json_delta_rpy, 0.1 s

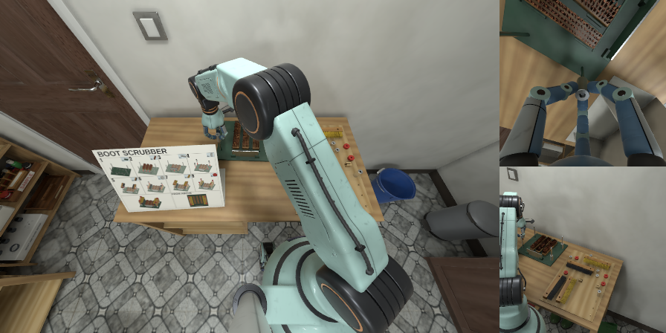R 516 357 138, 0 -1 -100, -100 -1 0, 17, tips 0 -17 146, 14 8 146, -14 8 146. Base. Head 0 62. Camera 34 210 741, 47 0 -88, 0 -100 0

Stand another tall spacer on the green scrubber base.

{"arm": {"position": {"x": 0.2, "y": 0.2, "z": -14.4}, "grip": 0.01}}
